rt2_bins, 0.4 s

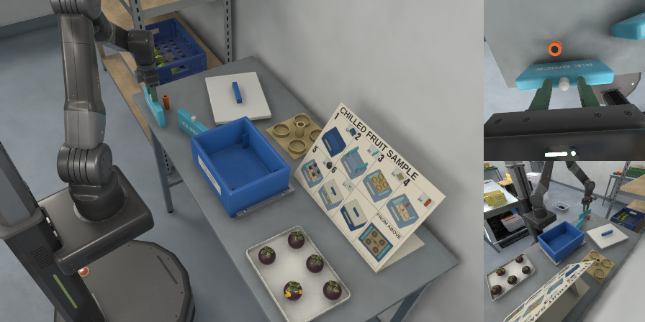R 418 311 99, 0 0 -100, -17 -99 0, 42. Base. Camera -70 -905 1130, 40 54 -74, 80 -60 0

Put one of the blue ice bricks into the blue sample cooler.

0 128 128 128 127 128 128 255 128 128 128
